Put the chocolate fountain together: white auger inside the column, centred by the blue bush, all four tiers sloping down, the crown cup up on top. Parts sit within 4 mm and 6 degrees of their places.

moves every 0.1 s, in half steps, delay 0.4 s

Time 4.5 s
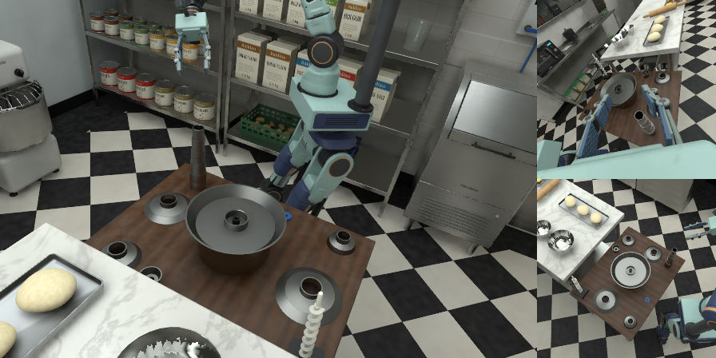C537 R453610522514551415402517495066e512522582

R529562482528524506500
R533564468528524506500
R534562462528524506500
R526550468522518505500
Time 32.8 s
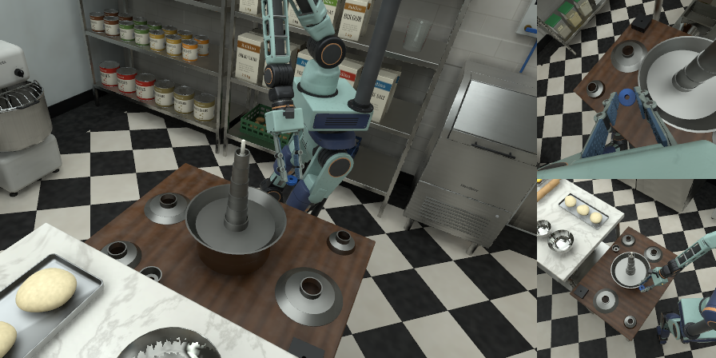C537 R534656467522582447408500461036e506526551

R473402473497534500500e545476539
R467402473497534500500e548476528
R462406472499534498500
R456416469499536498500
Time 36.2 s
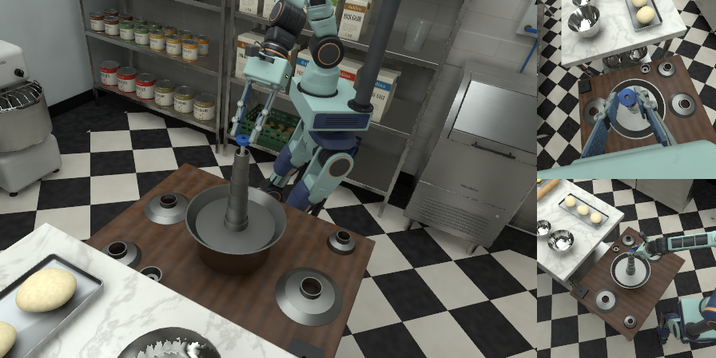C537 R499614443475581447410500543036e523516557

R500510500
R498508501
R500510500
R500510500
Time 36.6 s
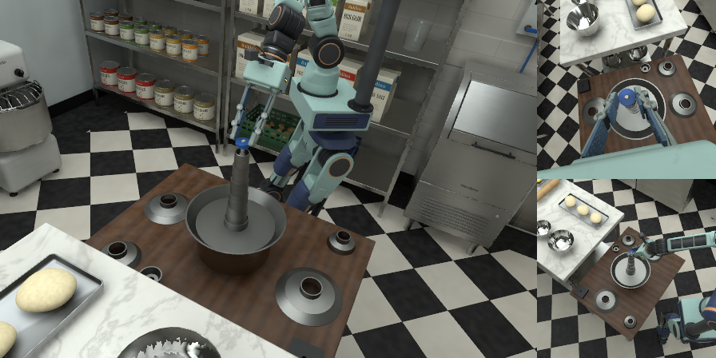C537 R499617443475581447410500543036e523516556

R500510500
R500510500
R500510500
R500508500
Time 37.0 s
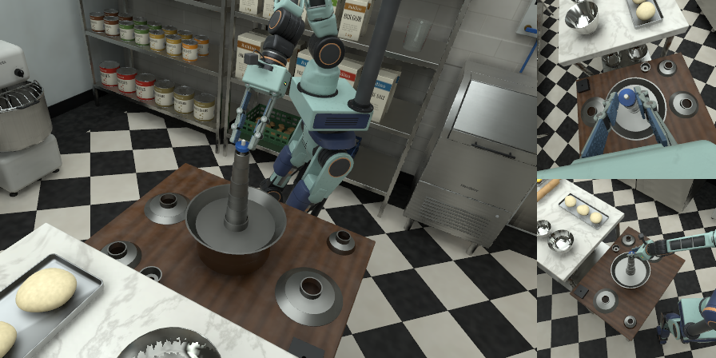C537 R499619443475581447410500543036e523516554

R500508500
R500500500
hold
hold
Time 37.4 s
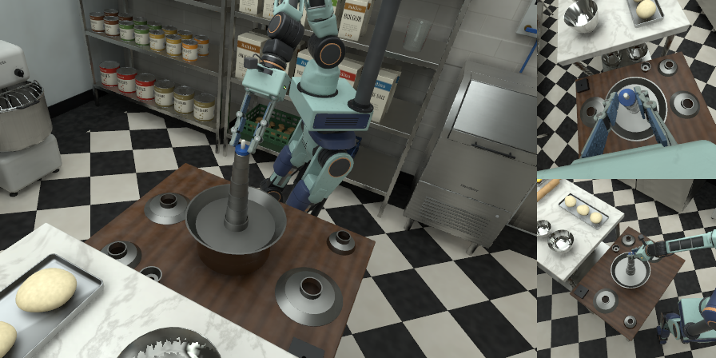C537 R499621443475581447410500543036e523517553

hold
hold
hold
R500500500500500500510
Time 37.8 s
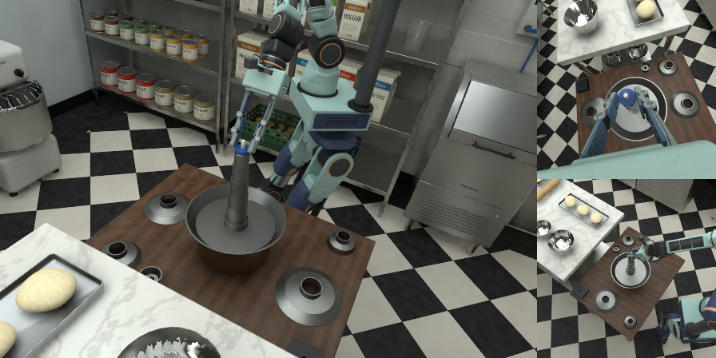C537 R499621443475581447410500543036e523517553

hold
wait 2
R500498500
R499494498
R499490498
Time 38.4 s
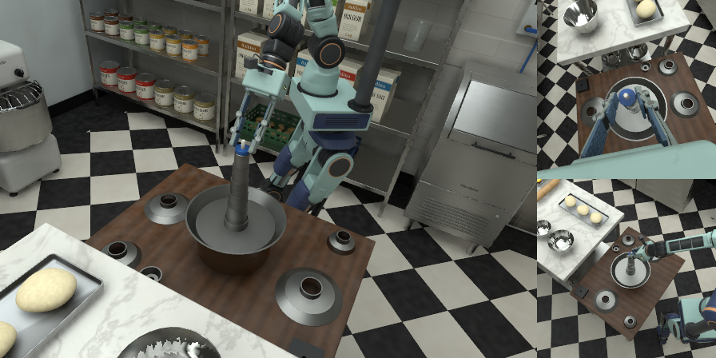C537 R499621443475581447410500543039e523517553

R499488498
R497488497
hold
hold
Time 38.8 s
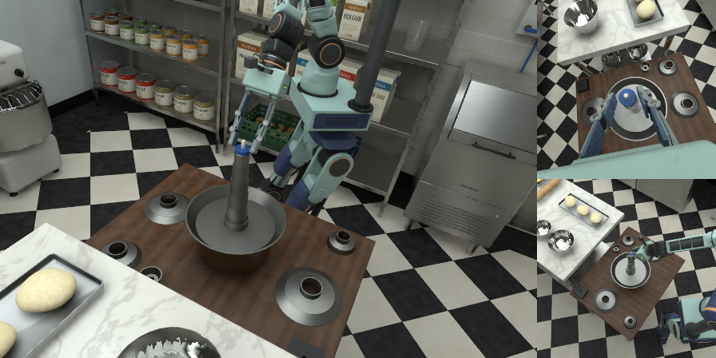C537 R499620443475581447410500543046e523517553

hold
R501500502500500500470
hold
R500500500
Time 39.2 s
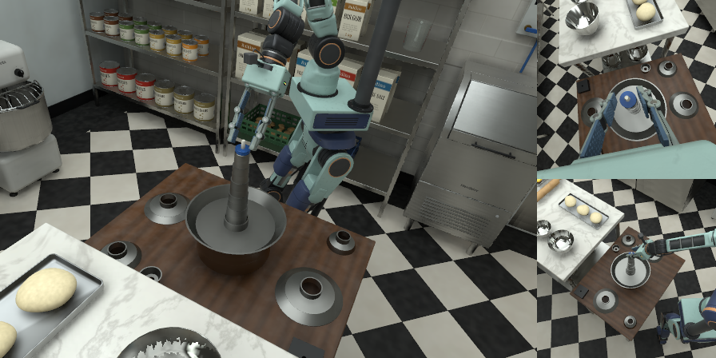C537 R498618442475581447410500543046e522517554

hold
hold
hold
R500502500
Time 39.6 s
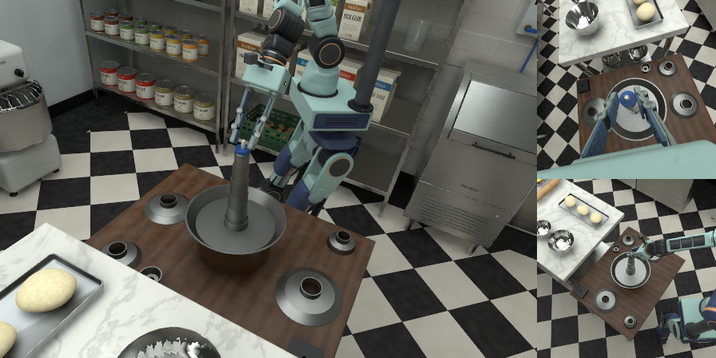C537 R499618442475581447410500543035e523517554

R500506500
R500510500
R500512500
R500516500
R499518498
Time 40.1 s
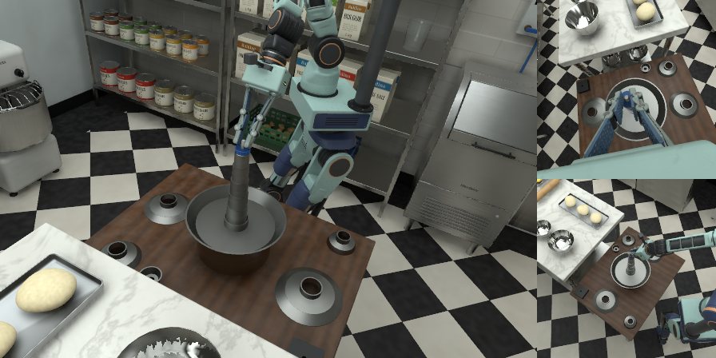C537 R498618442475581447410500543016e522517554

R500520500
R499524498
R499528498
R498534501
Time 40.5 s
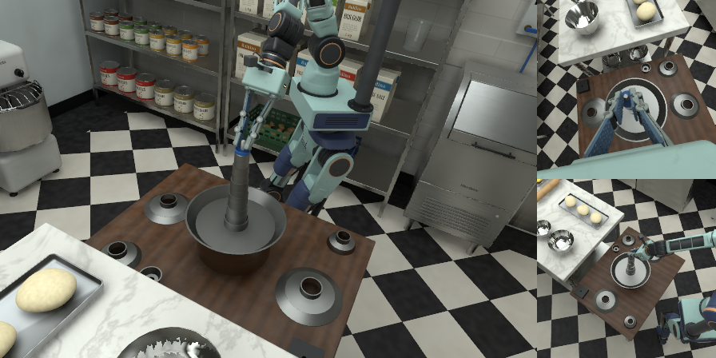C537 R499620442475581447410500543016e523517553

R498538501
R498504494502500499500
R497504497503500497500
hold
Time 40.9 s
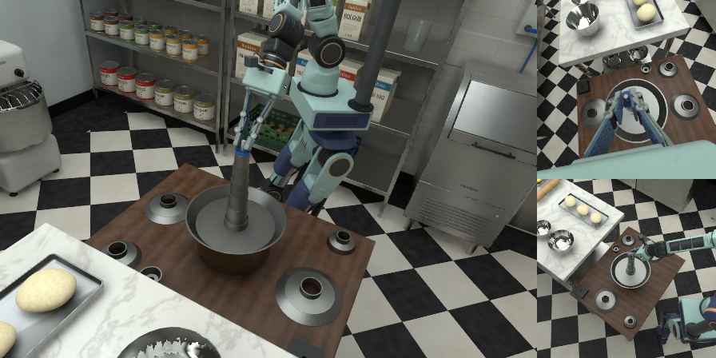C537 R499620442474580446410500543016e523517553

hold
hold
hold
R501492504504500499500
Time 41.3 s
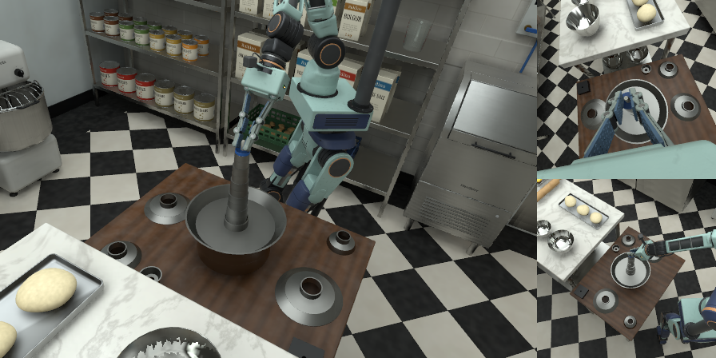C537 R498620442475580446410500543016e523517553

R501478504504500499540
R500466500500500500540
R500470500500500500540
R500482500500500500540
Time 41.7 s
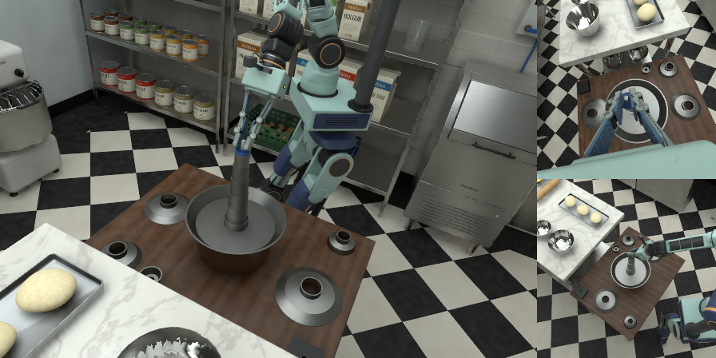C537 R498620442475580446410500543016e523517553

R500494500500500500529
hold
hold
R511484494
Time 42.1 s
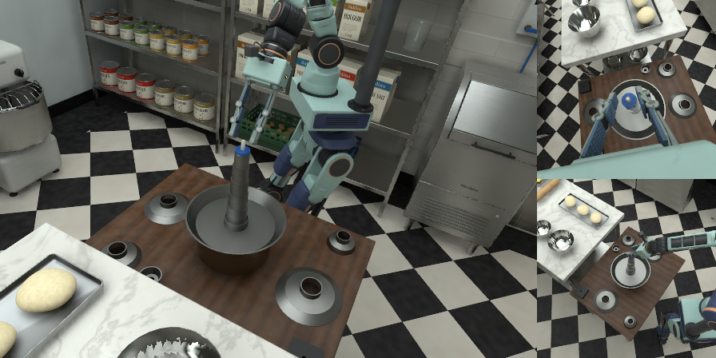C537 R499614442475581447410500543048e523516556

R524466488
R549466475498498501500
R573476463498496501518
R585500459498496501500
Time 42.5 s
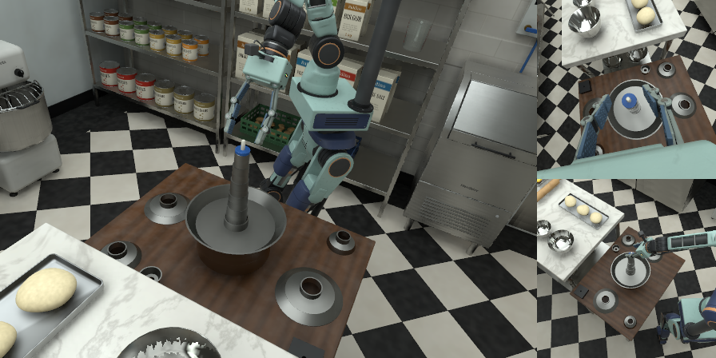C537 R499613442475581447410500543070e523516557

R584526460497496500500
R575552462497494500500
R564568468498494501500
R557576472498494501500
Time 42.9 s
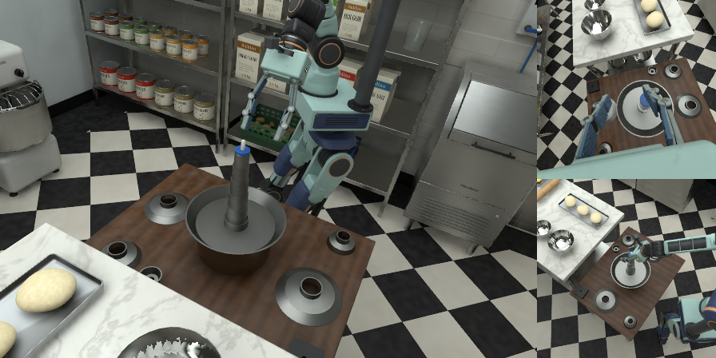C537 R511607436475580446409500541072e527515555

R551580474497494500500
R548588476497494500500e490532428
R543588480496494501500e486540429
R540588480496494501500
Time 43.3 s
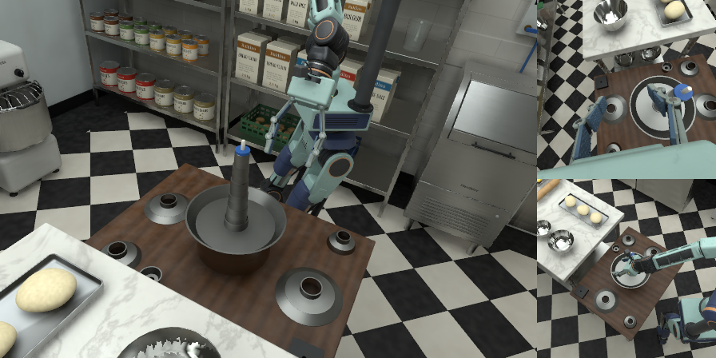C537 R527619428477580444407500538088e529517542

R540590480497494500500
R538590480497494500500
R534592482496496501500
R534594482496496501500
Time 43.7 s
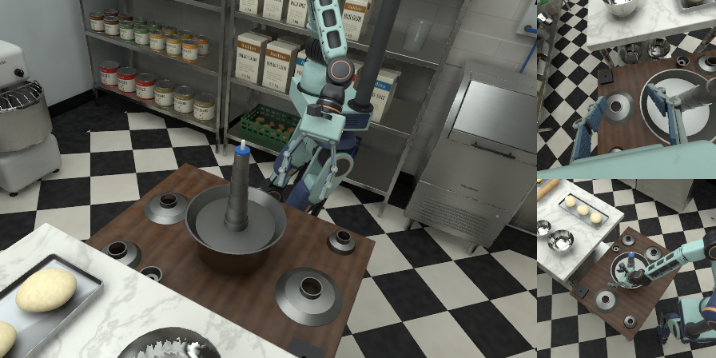C537 R537638423479578441406500533088e527524527

R533592481498494501500
R532594482498494501500
R529592482497496500500
R526592481497496500500
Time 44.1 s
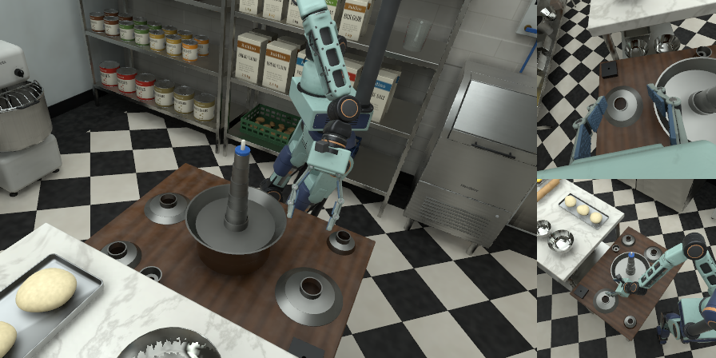C537 R545658418481577439405500530088e523538510

R520590481497496500500
R512568483498496501500
R504544489
R501522494
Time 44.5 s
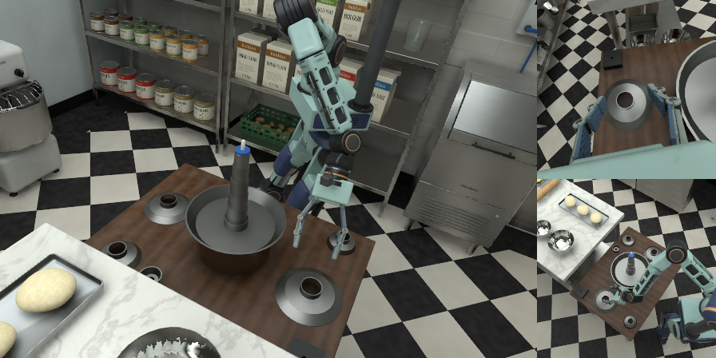C537 R551676414482576438404500527088e521556496

R497512497
hold
hold
hold
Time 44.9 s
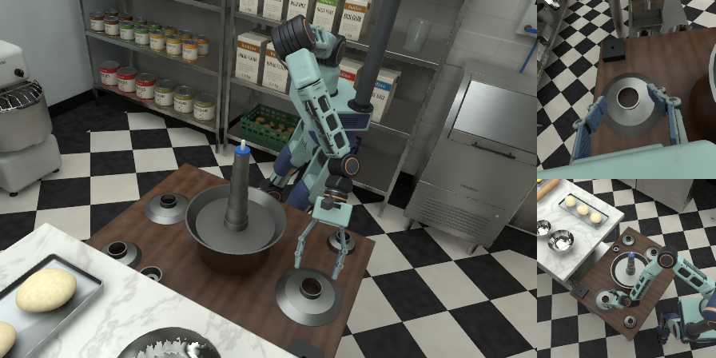C537 R554692410483575437403499525088e522571489

R500500500
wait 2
R500514497
R499526493499498498490
R500534490
R498534491
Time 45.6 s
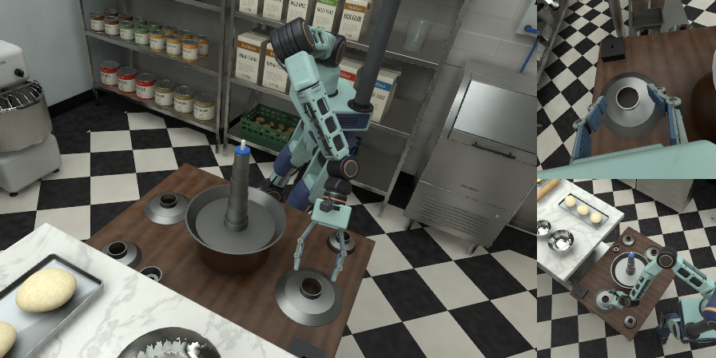C537 R554693410483575436403500525088e522573488

R502532493
R501526494
R499514498
hold
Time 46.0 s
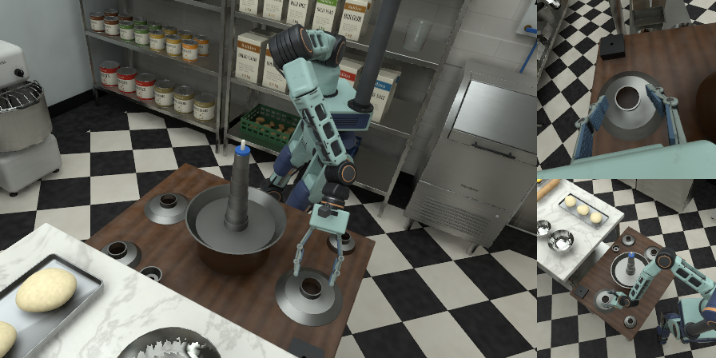C537 R554697409484575436403500524082e521577487

R500500500
R500500500500500500468
hold
R500500500
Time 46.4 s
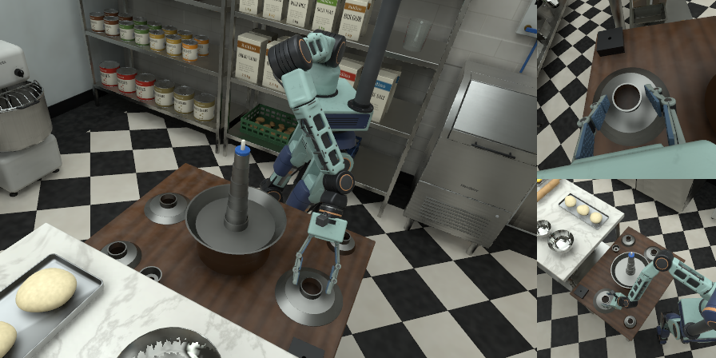C537 R554703407484575436403500524078e521583486

hold
hold
hold
hold
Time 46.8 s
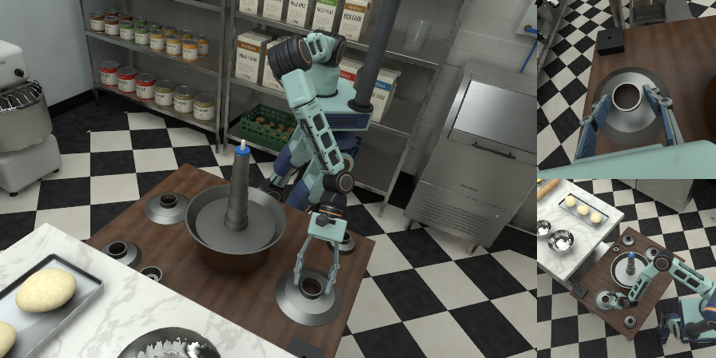C537 R554703408484575436403500524066e521583486

hold
R499476498
R500450497
R500420497
R502402499500498500500
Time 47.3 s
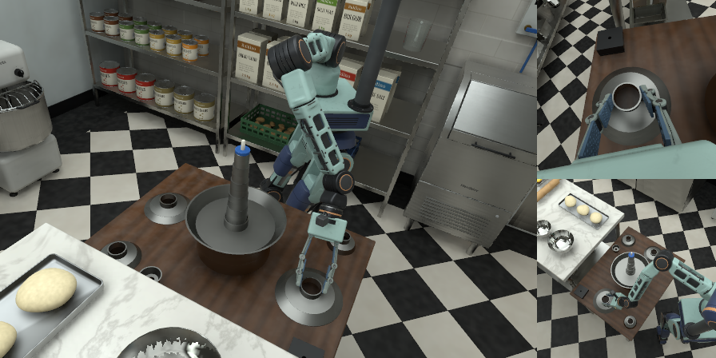C537 R554703408484575436403500524058e521583486

R500396497
R499396498500498500500
R490398503
R481396508500498500500e510410554
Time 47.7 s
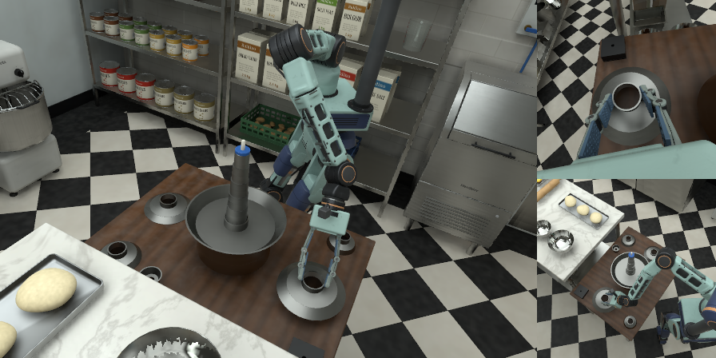C537 R554694407485575436403501524058e521574488

R476400515e510412559
R470400517498498501500e510416566
R467404519498496501500
R464400519
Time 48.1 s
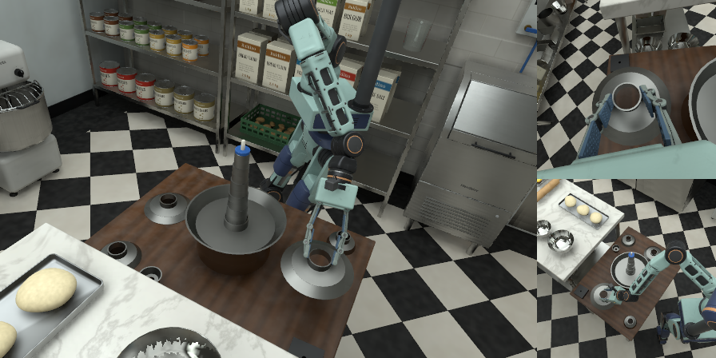C537 R553671408486576436403500522058e522555497

R464404522500498500500
R462406523500496500500
R459408526
R458406527498498501500
